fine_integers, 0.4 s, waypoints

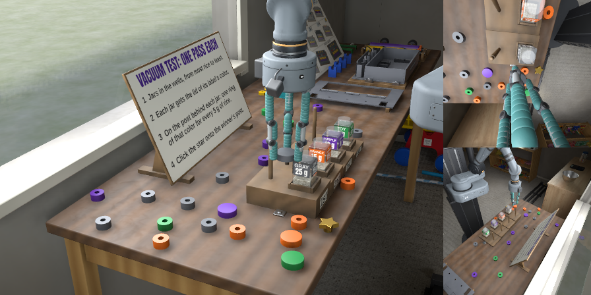R 328 323 147, 1 1 -100, -46 -89 -2, 40. Base. Camera -234 1090 590, 63 -65 -42, -73 -68 -4
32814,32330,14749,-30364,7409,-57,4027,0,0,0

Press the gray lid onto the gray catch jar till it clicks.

31879,26712,15351,-30487,7455,9,3109,1,-2,0
